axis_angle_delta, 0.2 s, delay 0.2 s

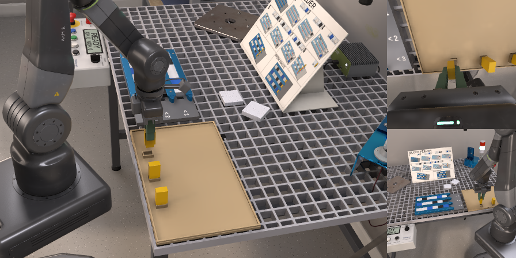R 322 -73 940, 0 0 -100, -45 -90 0, 15. Camera -274 -863 1771, 53 56 -63, 76 -65 6

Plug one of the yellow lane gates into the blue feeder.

position: 7.3 4.1 0.9; rotation: 0.42 0.81 0.42 0.1; gripper: 0.0
